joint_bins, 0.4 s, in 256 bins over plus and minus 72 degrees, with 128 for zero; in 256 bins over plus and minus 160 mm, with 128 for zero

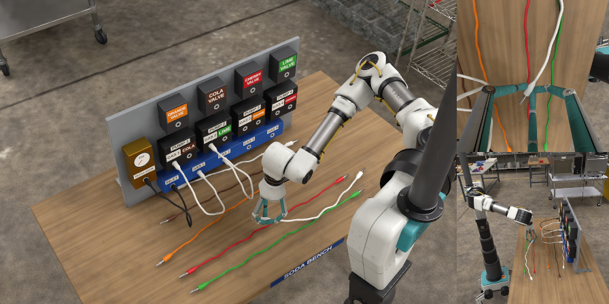R joints 81 41 -120 125 57 -62 -45, 423 -100 62, 5 6 -100, -75 66 0, 7, tips 0 -18 199, 3 3 196, -6 3 197. Torso joints 468. Base. Camera -214 737 1492, 47 -50 -73, -73 -68 -1

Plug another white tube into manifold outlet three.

127 142 133 118 126 133 151 26 128 128 127 129 129 129 128 128 128 128 128 128 128
